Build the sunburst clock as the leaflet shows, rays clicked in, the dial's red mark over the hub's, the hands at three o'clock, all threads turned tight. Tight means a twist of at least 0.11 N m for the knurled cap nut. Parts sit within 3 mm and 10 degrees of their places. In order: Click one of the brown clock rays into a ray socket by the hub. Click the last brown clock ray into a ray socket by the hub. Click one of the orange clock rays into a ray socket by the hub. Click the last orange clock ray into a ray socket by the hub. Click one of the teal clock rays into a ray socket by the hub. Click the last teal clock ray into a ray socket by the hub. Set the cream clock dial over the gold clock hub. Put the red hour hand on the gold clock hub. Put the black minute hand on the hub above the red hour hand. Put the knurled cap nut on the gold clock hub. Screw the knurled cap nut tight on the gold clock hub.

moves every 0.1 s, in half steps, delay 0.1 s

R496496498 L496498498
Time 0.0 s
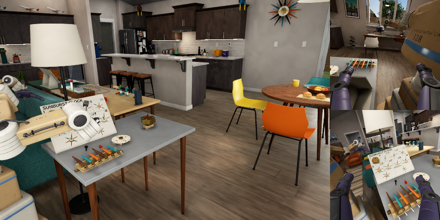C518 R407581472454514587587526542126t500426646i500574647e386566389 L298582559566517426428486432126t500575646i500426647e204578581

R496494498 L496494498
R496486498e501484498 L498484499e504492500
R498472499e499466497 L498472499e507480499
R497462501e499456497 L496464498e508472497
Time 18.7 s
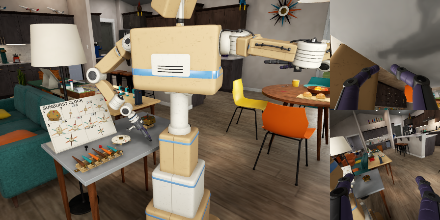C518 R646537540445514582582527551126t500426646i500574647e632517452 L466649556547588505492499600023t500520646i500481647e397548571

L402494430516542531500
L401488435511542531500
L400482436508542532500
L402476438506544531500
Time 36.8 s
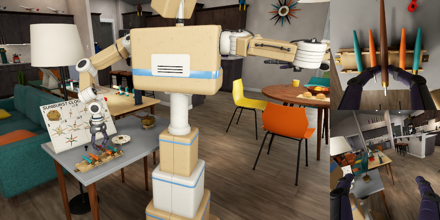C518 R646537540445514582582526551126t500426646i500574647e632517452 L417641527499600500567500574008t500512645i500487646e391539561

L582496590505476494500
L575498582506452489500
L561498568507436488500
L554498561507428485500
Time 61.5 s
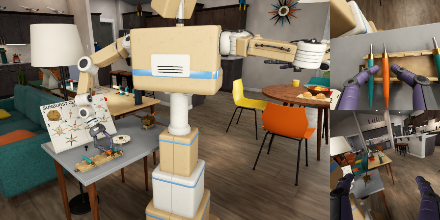C518 R646536540445514582582526551126t500426646i500574647e632517452 L417650527547585477433518428023t500520646i500481647e391539567

L502518504
L500508503
hold
hold
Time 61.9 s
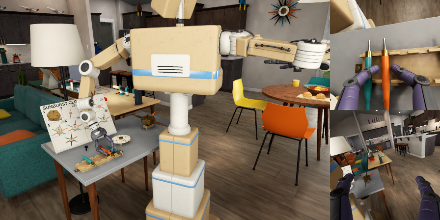C518 R646537540445514582582526551126t500426646i500574647e632517452 L417653528547585477432518428023t500520646i500481647e392541567

Lt500495500i500506500
hold
Lt500495500i500506499
Lt500495500i500507499
Lt500493497i500512495
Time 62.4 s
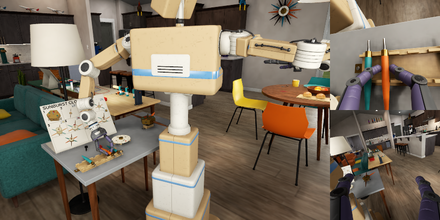C518 R646537540445514582582526551126t500426646i500574647e632517452 L417653528547585477432517428014t500516646i500485647e392541567

Lt500478488i500532481
Lt500466477i500547463
Lt500463474i500550457
hold
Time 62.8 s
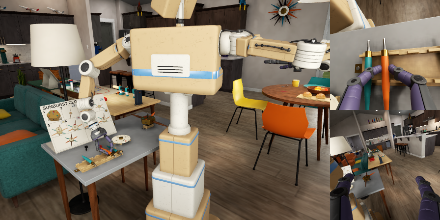C518 R646537540445514582582526551126t500426646i500574647e632517452 L417653528547585477432517428008t500513645i500488646e392541567

L500486500t500465476
L500472503500498500500
L508456519499490504500
L521448542498478509500
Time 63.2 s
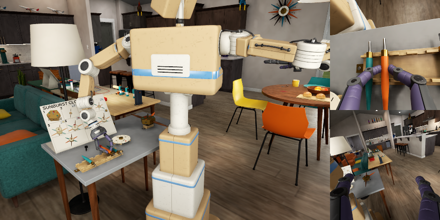C518 R646536540445514582582526551126t500426646i500574647e632517452 L418648529546586478435516426008t500512645i500487646e390536569

L534458560495458516500
L544474573494440521500
L546486574495432519500
L544492573496426518500
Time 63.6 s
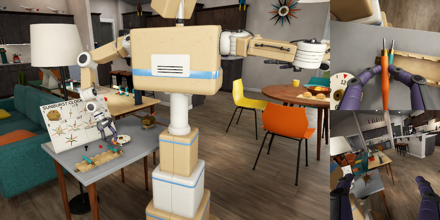C518 R646537540445514582582526551126t500426646i500574647e632517452 L427642544540591492467506406008t500512645i500487646e388529575

L543496572497424513500
L546496574500422510500
L546496574502424507500
L544496573505424504500
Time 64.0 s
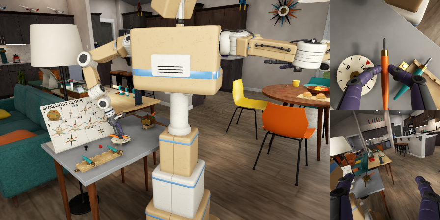C518 R646537540445514582582526551126t500426646i500574647e632517452 L436641561531595511524504403008t500512645i500487646e388530574

L544498570506424499500
L544498573507424495500
L544496573509426492500
L544496573511426489500
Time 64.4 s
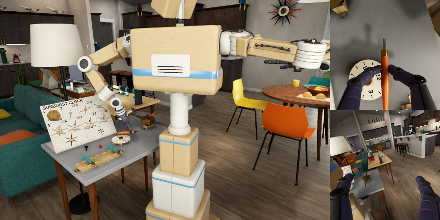C518 R646537540445514582582526551126t500426646i500574647e632517452 L444641575522593528568506427008t500512645i500487646e390538567

L546500577514428486500e533562458
L548502581515434484500
L545506582511454486500
L536512574506474492500
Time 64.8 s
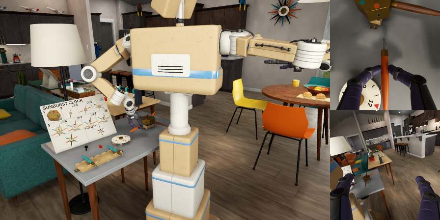C518 R646537540445514582582527551126t500426646i500574647e632517452 L455641594513587547596501472008t500512645i500487646e398551560

L525516555502488497500
L511516534
L503508515
hold
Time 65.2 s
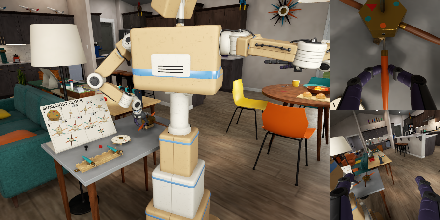C518 R646537540445514582582527551126t500426646i500574647e632517452 L459644602511587548597500478008t500512645i500487646e402556562

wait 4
L498500499
hold
hold
L497498500
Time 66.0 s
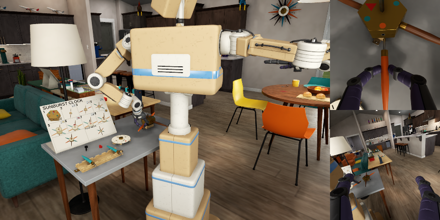C518 R646537540445514582582527551126t500426646i500574647e632517452 L459644602511587548597500477008t500512645i500487646e402556562

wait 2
L496498502500498500500
L496496505
L500496510500498500500
L502498517
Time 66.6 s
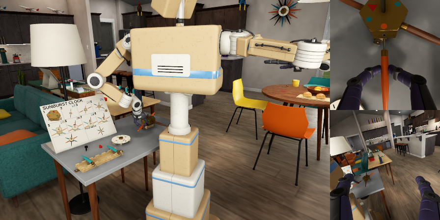C518 R646537540445514582582527551126t500426646i500574647e632517452 L459644603511587549598500478008t500512645i500487646e402555562

L502500520
L502500520
L504498521
L504498524
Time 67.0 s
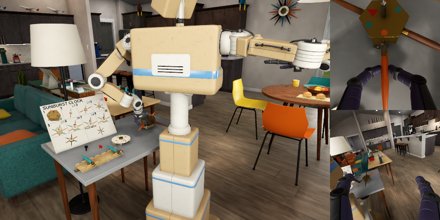C518 R646537540445514582582527551126t500426646i500574647e632517452 L460644607511587549598500478008t500512645i500488646e402556565

L504498524
L503498522
L502498520e501500518
L502498520
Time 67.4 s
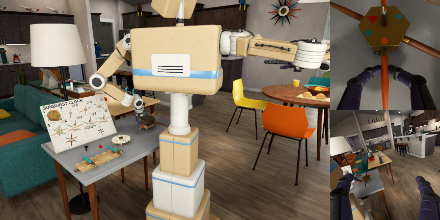C518 R646537540445514582582527551126t500426646i500574647e632517452 L461644612510587548598500478008t500512645i500487646e403556568

L501498518
L501496521
L503496522
hold
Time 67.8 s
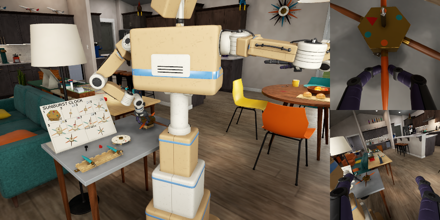C518 R646537539445514582582526551126t500426646i500574647e632517452 L461644612510587547598500478008t500512644i500487646e403556569

hold
L500496516
L498496509
L496496502
L497496498
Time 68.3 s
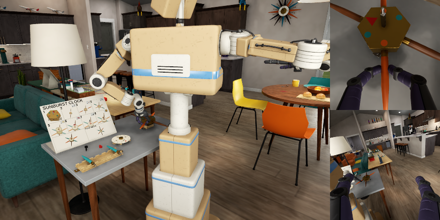C518 R646537540445514582582527551126t500426646i500574647e632517453 L461644612511587548598500478008t500512645i500488646e403556568

L495496496
hold
L497496498
hold
hold
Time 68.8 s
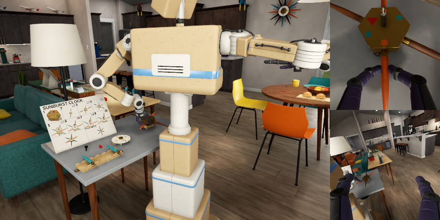C518 R646537540445514582582527551126t500426646i500574647e632517452 L461644612511587549598500479009t500513645i500487646e403556568

Lt500480490i500530483
L497496500t500499500i500501500
Lt500502500i500498500
Lt500504500i500496500
hold
L497498498
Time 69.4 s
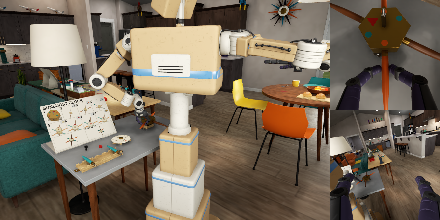C518 R646537540445514582582527551126t500426646i500574647e632517452 L461644612511587549598500479016t500517645i500484646e403556568

L497488495i500498500
L494476488499502502500t500501500i500498500
L484462475498508506500t500502500i500498500
L471456459496518512500t500502501
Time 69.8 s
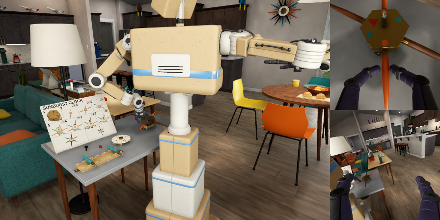C518 R646537540445514582582527551126t500426646i500574647e632517452 L460641610510587548597501477019t500518645i500482646e400553567

L458464449490534523500i500499500
L451478446486548530500
L449490445484556533500
L451498449482558532500
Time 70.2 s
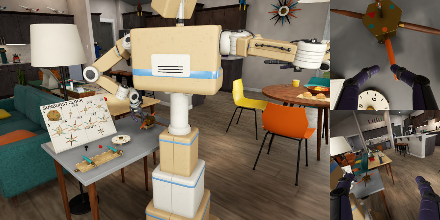C518 R646537540445514582582527551126t500426646i500574647e632517452 L451634598507592538585515450022t500520646i500481646e393543571

L452500447478562531500
L455500447478562528500
L458502444477562525500
L463502440475562521500
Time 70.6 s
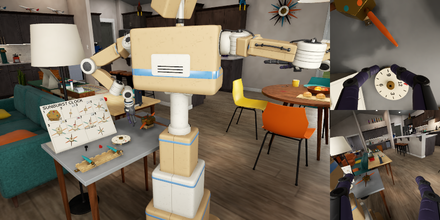C518 R646537540445514582582527551126t500426646i500574647e632517452 L441635586499597522548520415022t500520646i500481646e390534578

L467502438475562519500
L470502435474564517500
L475502435472562513500
L479502433471562510500
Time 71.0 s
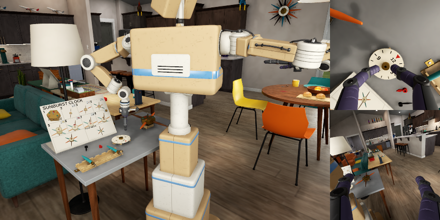C518 R646537540445514582582527551126t500426646i500574647e632517452 L434635573492599506501506400022t500520646i500481646e390531581

L483502431470562509500
L486504428469564506500
L488504424469560504500
L490506419470554502500
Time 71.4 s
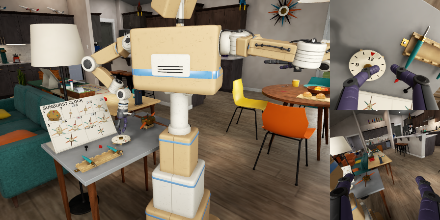C518 R646537540445514582582527551126t500426646i500574647e632517452 L430636557485598490455484412022t500520646i500481646e391536580

L490508419477540500500e508526483
L490510423486524499500
L492510445493510499500
L494510469
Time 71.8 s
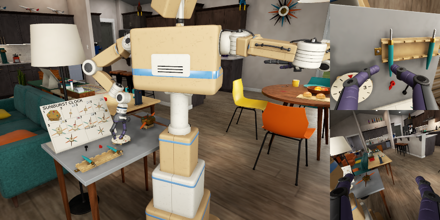C518 R646537540445514582582527551126t500426646i500574647e632517452 L428639539481596480434472430022t500520646i500481646e392540576

L496506486
L497502498
hold
hold
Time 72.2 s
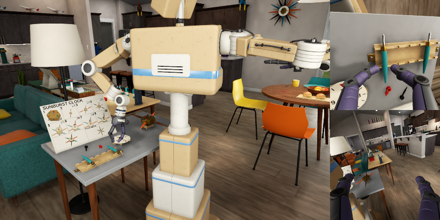C518 R646537540445514582582527551126t500426646i500574647e632517452 L428640537481596480434472430022t500520646i500481646e393541574

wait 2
L498504499
L497512498
L494526495
L491538493
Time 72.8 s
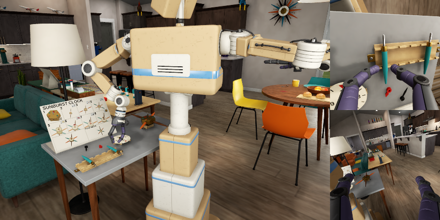C518 R646537540445514582582527551126t500426646i500574647e632517452 L427642537481596480434472430022t500520646i500481646e393542573

L489544491
L492542491
L494530495
L494518498
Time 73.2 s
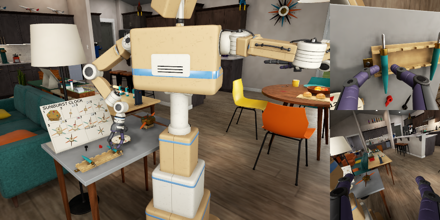C518 R646537540445514582582526551126t500426646i500574647e632517452 L426651535481596480434472430022t500520646i500481646e396547570

hold
hold
hold
Lt500495500i500504500
hold
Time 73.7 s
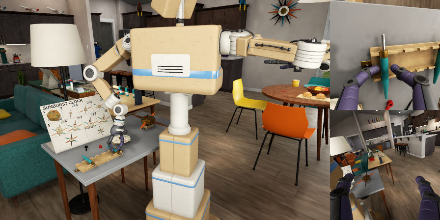C518 R646537540445514582582527551126t500426646i500574647e632517452 L425653534481596480434472430022t500520646i500481646e396547570

Lt500495500i500504500
Lt500495500i500505500
Lt500495500i500502500
Lt500486493i500521490
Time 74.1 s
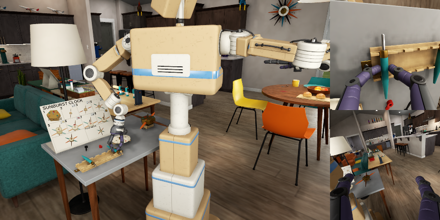C518 R646537540445514582582527551126t500426646i500574647e632517452 L425653534481596480434472430012t500513647i500484647e396547570

Lt500472483i500540474
Lt500464473i500551457
L502494501t500465475i500550458
L503482505i500551458
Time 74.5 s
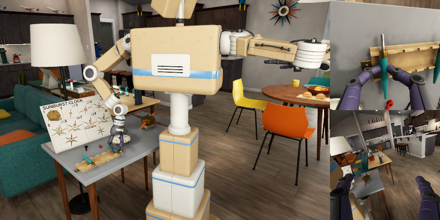C518 R646537540445514582582526551126t500426646i500574647e632517452 L425652535481596480434472430008t500510644i500485646e396547570

L512462514501504498500
L523442523501510498500
L536436536503526500500
L554442551505548497500
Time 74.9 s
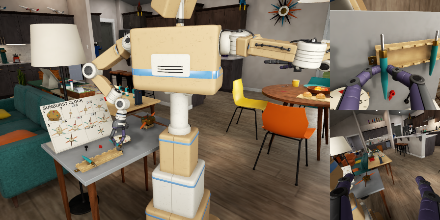C518 R646537540445514582582527551126t500426646i500574647e632517452 L432640541480597484424474440008t500510644i500485646e394543573

L565456559504564498500
L566470562503572502500e536550513
L566480562505576507500e548562513
L567488560510576510500
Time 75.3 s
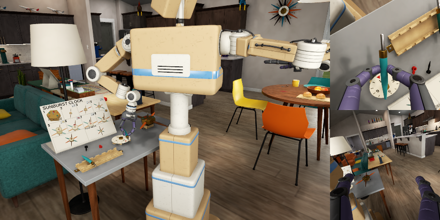C518 R646537540445514582582527551126t500426646i500574647e632517452 L446634554473596501404473487008t500510644i500486646e400552576

L564494558518572509500
L558498553526568503500
L555498553529568492500
L554500558523570487500
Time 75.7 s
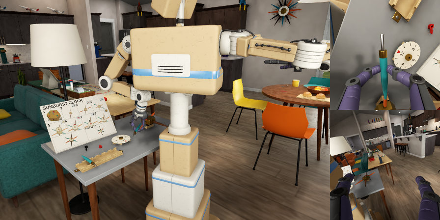C518 R646537540445514582582527551126t500426646i500574647e632517452 L458634565480594528408472526008t500510644i500485646e417564585

L553500562513572490500
L552500567506572499500
L554500571504572508500t500467477i500551457
L556500575503570515500
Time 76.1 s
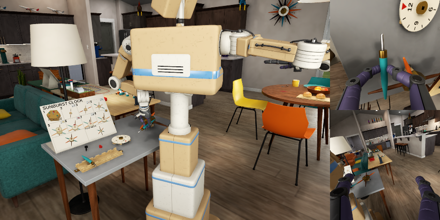C518 R646537540445514582582527551126t500426646i500574647e632517452 L471634580501592540434471569008t500510644i500486646e426564598

L559500580505562519500
L562498592508550522500
L565498602510532520500
L565498608512514517500
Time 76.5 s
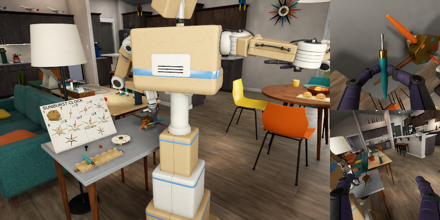C518 R646537540445514582582527551126t500426646i500574647e632517452 L485634600502590544469459586008t500510644i500486646e428564599

L563498614515500517500
L558498614518496516500
L554502616518494516500
L547510618516494518500
